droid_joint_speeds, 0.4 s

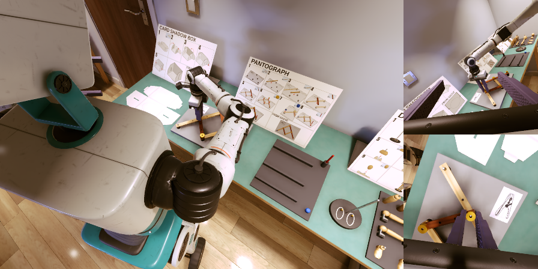R joints 67 9 -79 60 67 -85 139, 542 -54 60, 0 0 -100, 100 2 0, 22. L joints -20 42 47 131 -58 73 -62, 355 251 393, 49 -85 -19, -85 -42 -32, 128. Torso joints 396. Base. Camera -57 -305 835, 52 22 -82, 32 -95 -4

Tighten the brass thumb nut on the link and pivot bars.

[-0.05, -0.02, 0.11, 0.00, -0.10, -0.06, 0.80, 0.71, 0.00, 0.00, 0.00, 0.00, 0.00, 0.00, 0.00, 0.00, 0.000, 0.000, 0.000, 0.000]
